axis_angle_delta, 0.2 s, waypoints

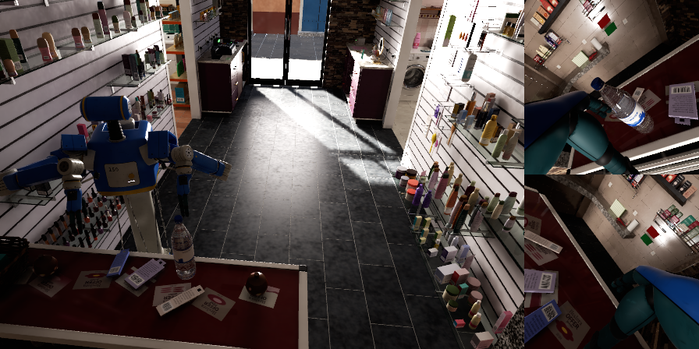R 562 -86 1229, 0 0 -100, 100 0 0, 96, tips 15 -12 123, 21 106 124, 4 106 125. L 525 313 1222, 0 0 -100, -100 0 0, 96, tips 15 12 123, 21 -106 124, 4 -106 125. Base. Camera 1722 386 2113, -83 18 -53, 21 98 1

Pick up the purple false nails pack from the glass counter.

right position: 0.0 0.0 0.0
left position: 0.0 0.0 0.0
